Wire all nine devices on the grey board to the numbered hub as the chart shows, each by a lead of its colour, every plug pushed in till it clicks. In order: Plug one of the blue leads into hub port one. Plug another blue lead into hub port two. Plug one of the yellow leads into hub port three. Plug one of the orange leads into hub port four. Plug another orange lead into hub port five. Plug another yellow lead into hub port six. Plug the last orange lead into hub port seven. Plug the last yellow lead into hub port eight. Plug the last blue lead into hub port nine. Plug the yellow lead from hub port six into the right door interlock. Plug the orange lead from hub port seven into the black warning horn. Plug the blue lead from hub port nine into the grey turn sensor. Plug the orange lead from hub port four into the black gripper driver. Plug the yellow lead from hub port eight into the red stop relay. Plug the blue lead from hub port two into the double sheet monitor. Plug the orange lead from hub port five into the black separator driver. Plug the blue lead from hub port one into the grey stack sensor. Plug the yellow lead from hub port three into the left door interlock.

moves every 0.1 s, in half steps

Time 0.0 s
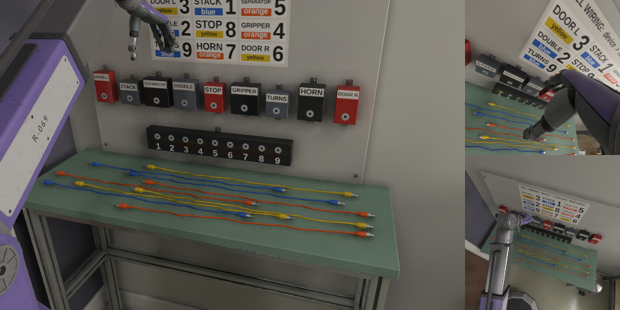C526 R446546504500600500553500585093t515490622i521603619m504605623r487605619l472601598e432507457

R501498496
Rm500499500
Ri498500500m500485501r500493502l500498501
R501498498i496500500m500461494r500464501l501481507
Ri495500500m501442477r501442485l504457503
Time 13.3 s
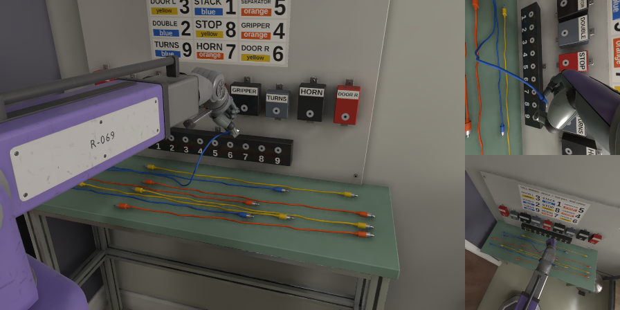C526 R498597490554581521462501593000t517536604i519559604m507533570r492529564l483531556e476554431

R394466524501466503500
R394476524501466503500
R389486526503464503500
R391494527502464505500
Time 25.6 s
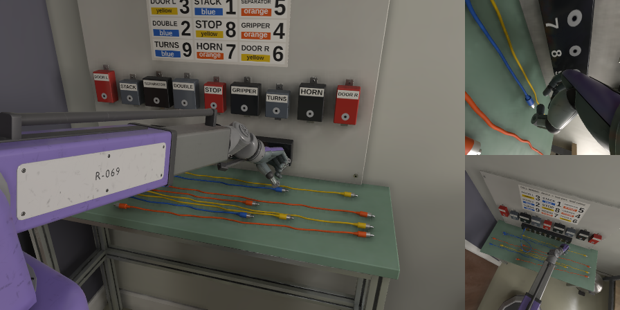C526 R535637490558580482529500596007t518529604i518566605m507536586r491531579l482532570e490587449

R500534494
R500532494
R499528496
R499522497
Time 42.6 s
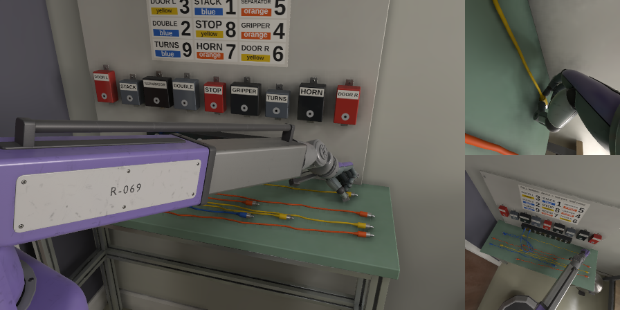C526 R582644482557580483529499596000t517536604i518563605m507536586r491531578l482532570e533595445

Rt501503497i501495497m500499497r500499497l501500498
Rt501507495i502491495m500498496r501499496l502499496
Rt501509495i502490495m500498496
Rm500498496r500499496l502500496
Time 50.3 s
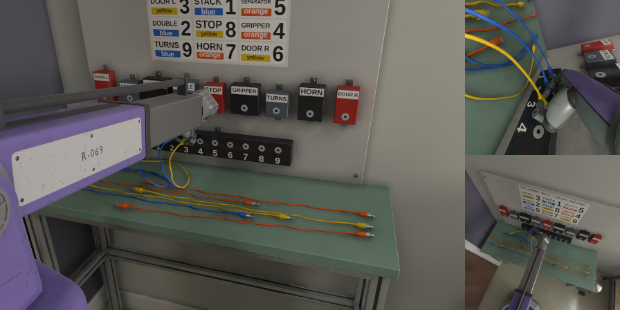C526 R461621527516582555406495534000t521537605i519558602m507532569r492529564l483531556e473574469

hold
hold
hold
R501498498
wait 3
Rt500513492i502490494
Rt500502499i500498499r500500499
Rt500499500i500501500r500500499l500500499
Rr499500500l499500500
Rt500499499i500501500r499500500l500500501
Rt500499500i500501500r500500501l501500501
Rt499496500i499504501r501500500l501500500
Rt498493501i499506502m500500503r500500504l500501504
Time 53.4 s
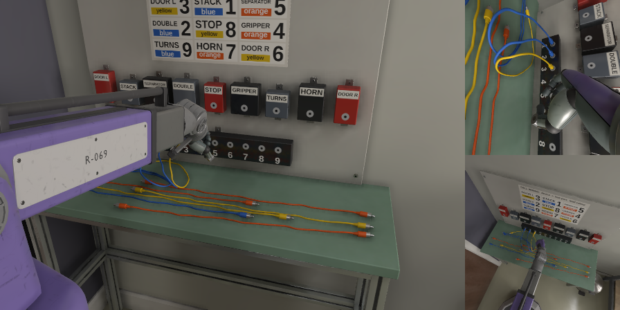C526 R482618495548582531448498586007t518529604i518566605m506536587r492531578l482532571e467570433

R557500454499542497500
R559500455499542497500
R560500458499540496500
R561502460499540496500
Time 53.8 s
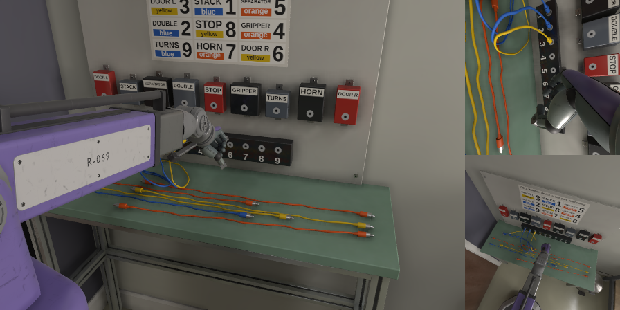C526 R494618485556581516475498597007t518529604i518566605m506536587r492531578l482532571e468570428

R563506461499542497500
R562514463497542497500
R557526465497542497500
R549538471499542497500
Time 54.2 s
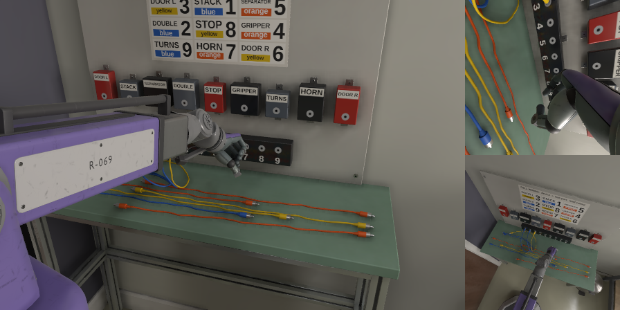C526 R506621477559581498504499600007t518529604i518566605m506536587r492531578l482532571e470573427

R538548476499540497500
R527550484499534497500
R517550489497526497500
R508542494499514497500
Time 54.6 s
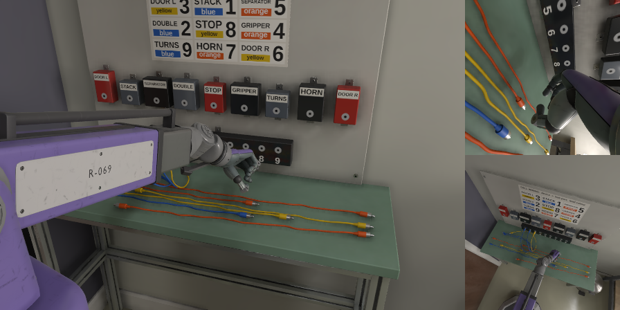C526 R512631473557580484527500596007t518529604i518566605m506536587r492531578l482532571e470582431

R503532497
hold
R501504498
hold
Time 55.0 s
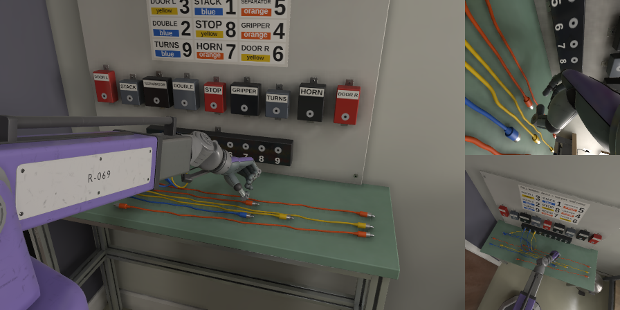C526 R513636473558580483529500596007t518529604i518566605m506536587r492531578l482532571e470586432

hold
hold
R500510494496500501500
R499524491493500502500
R499532491495500502500
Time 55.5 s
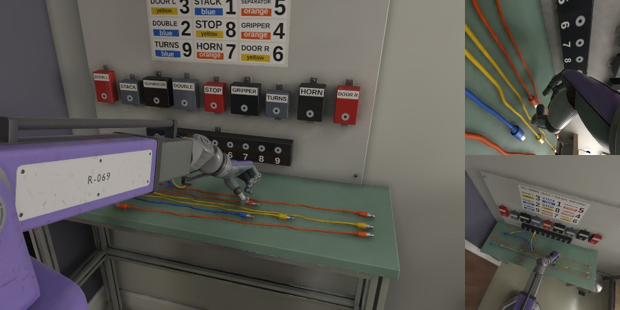C526 R513639472557580480529503596007t518529604i518566605m506536587r492531578l482532571e470587432

R498532493
R499528496
R499520497
R501510498
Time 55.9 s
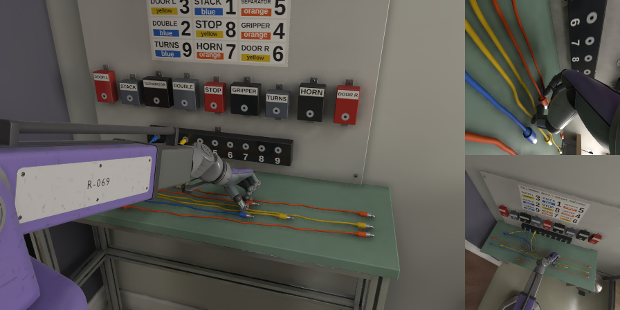C526 R512644471557580480529503596007t518529604i518566605m506536587r492531578l482532571e470592432

hold
hold
Rt500501500
hold
hold
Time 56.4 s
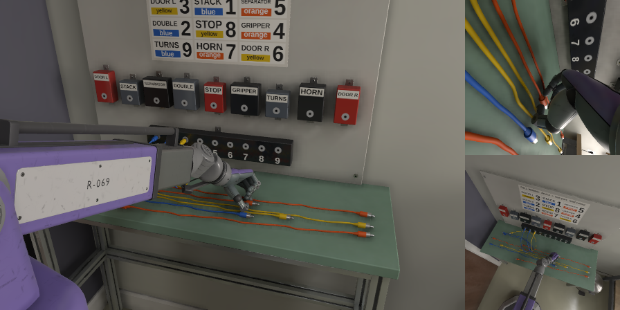C526 R512644471557580480529503596006t517529604i518566605m506536587r492531578l482532571e470592432

Rt500503500i500497500
Rt500505500i501496500
hold
Ri501495500
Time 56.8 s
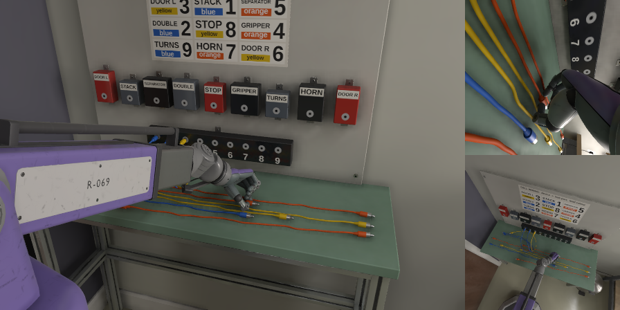C526 R512644471557580480529503596002t517533604i518565605m506536587r492531578l482532571e470592432

Ri501495499
Rt501502500
Rt501502500i501495499
Rt501503500
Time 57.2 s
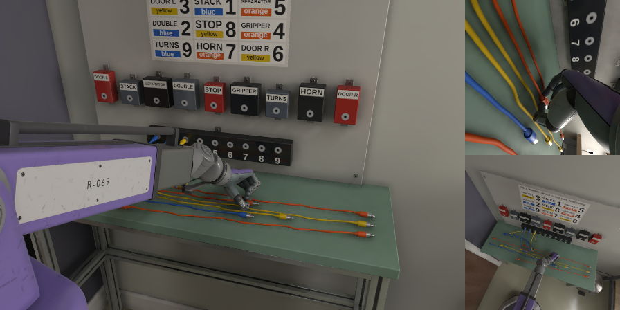C526 R512644471557580480529503596000t517534604i518562604m506536587r492531578l482532571e470592432

Ri501496500
Rt501500499i500499500
Rt501504497i501494497m500499497r500499497l501500498
Rt502509495i502491495m500498496r500499496l501499496
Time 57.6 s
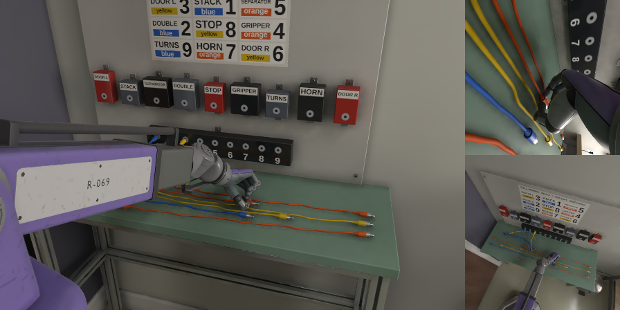C526 R512644471557580480529503596000t517535603i519560603m506536586r492531577l482532569e470592432

Rt502510495i502490495m500498496r500499496l502499496
Rt502510495i502491495m500498496r500499496l502499496
Rm500498496r500499496l502500496
Rt502510495m500499496r500499496l501499496
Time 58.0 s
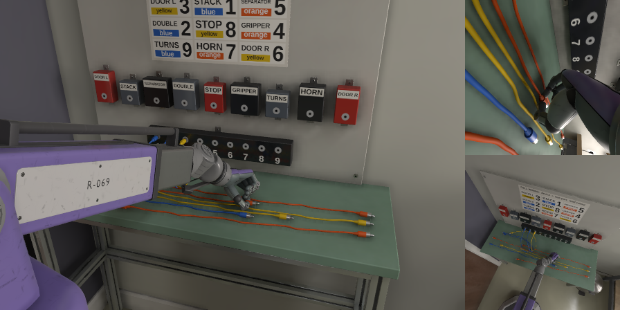C526 R512644471557580480529503596000t517536603i520559602m506533580r492530573l484531564e470592432

Ri501491496m500499496r500499496l501499496
Rt502510495m500499496r500499496l500499496
Rm500499496r500499496
Rm500499496r500499496l500500498
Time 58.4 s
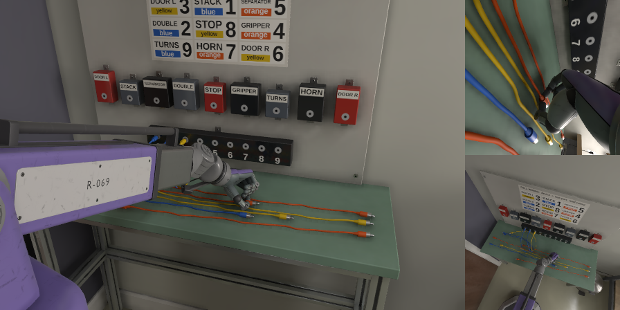C526 R512644471557580480529503596000t517536604i519559603m507532576r492528569l483530559e470592432

Ri502490495m500499496r500499496l500501498
R503502499
R501484498500498500500m500500497r500500497
R499464497500494500500
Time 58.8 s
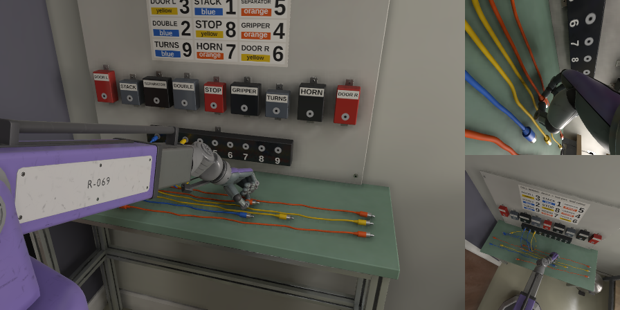C526 R512642471557580481528503596000t517536604i519559603m507531572r492528566l483531557e470591432

R494440498502484501500i501491496m500501498r500501498
R491428497501472503500t501506497i501495498m500501498r500501498l501500500
R485422495501464503500
R481422493502460501500t501507496i501494497r499501498
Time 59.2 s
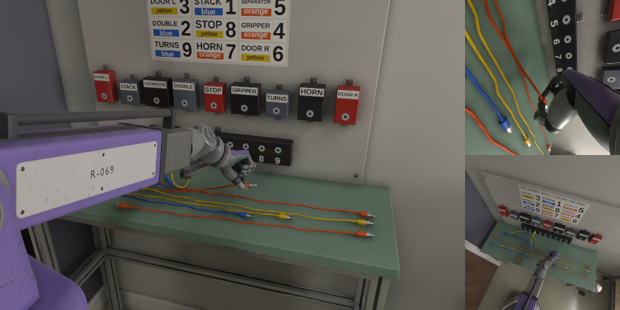C526 R509628471559581493508503600000t517536605i519559604m507532569r492528565l484531556e471579426

R479422494504460501500t501508495i501492496
R475422498503460503500t501509495i501491495
R467426503501460503500t501510494r500500498l500500501
R457434512501460503500t501511494i502490494
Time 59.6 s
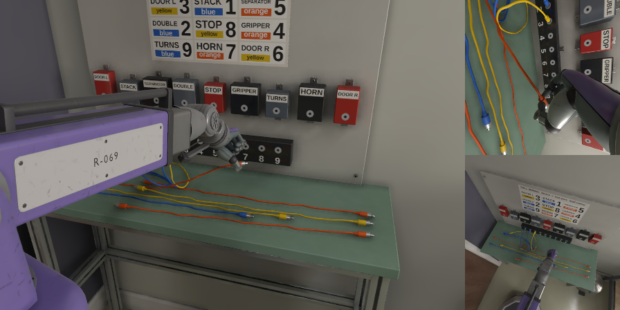C526 R503613472557581510480502598000t517536604i519559604m507532569r492529564l483531556e473566418

R447448524503460503500
R441460534503460503500
R438474542503460503500
R436486547502460505500
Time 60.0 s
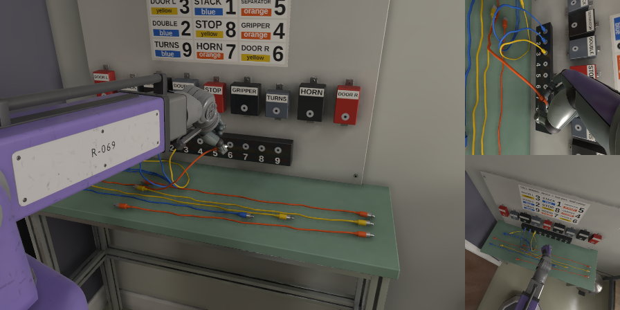C526 R491606480551582527454500589000t517536604i519559604m507532569r492529564l483531556e471560420

R438496550501458504500
R436502554501458503500
R440508555503460503500
R444514556502460505500
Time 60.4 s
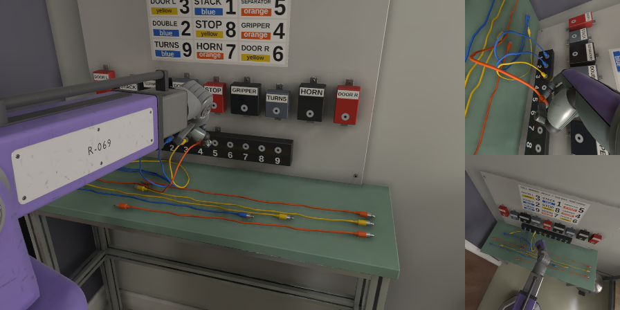C526 R478606492540582540431499572000t517536604i519558604m507532569r492529564l483531556e470560429

R454526558502458505500
R464538559503458503500
R478542562503460503500
R490542564502460505500
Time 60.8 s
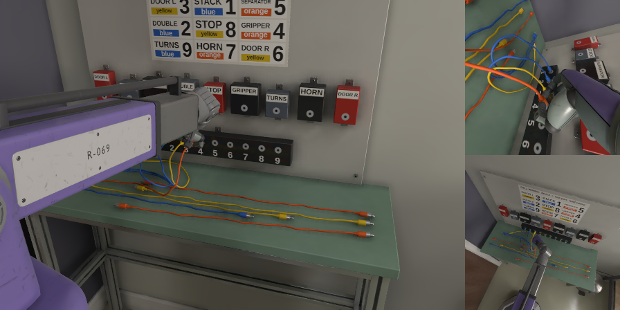C526 R471614505526582551413496549000t517536604i519558604m507532569r492529564l483531557e474567443

R499536561501466504500
R504530554501474503500
R505520544501484503500
R507514534
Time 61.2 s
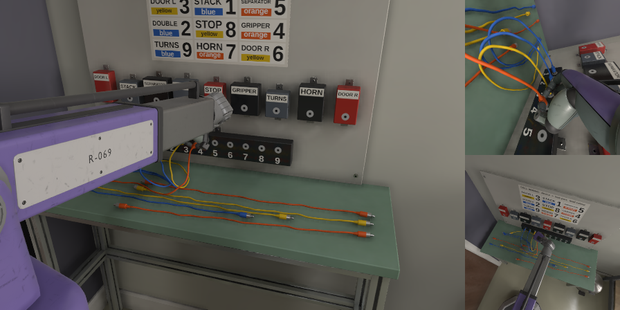C526 R471620517516582555406495535000t517536604i519558604m507532569r492529564l483531557e481573458

R504506518500498500500t502510494i502492495
Rt502506496i501495497l501500500
Rt502505497i501496498
Rt501505497
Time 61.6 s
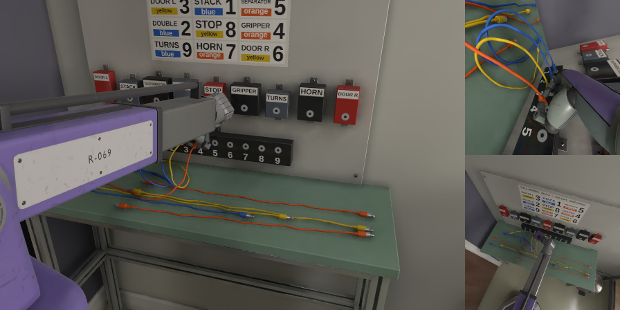C526 R471621518516582555406495534000t518536604i519559604m507532569r492529564l483531556e482574461

R501498498
Rm500500501l500500501
hold
hold
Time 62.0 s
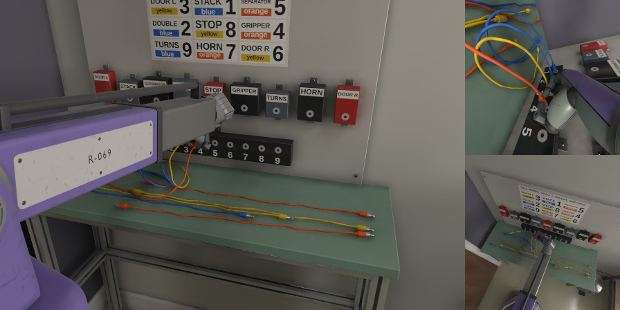C526 R471621518516582555406495534000t518536604i519559604m507532570r492529564l483531556e482574461

R501496503t501506496i501494497l501500501
R504496508t501508496i501493497
R505496510i501493496
R506496508
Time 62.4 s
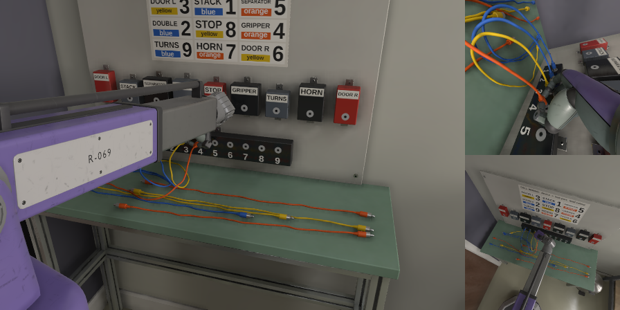C526 R472621520516582555406495534000t518536604i519559604m507532570r492529564l483531556e482574463

R504498508
R504498508
Rt501509495i501492496
Rt500511494i501491496
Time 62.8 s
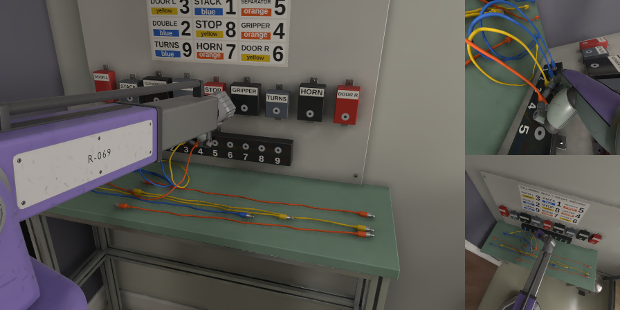C526 R472621521516582555406495534000t519536604i519558603m507532570r492529564l483531556e483574464

Rt501513493i502490495
Rt501514491i502489493
Rt501516490i502487492
Rt501517489i500486491
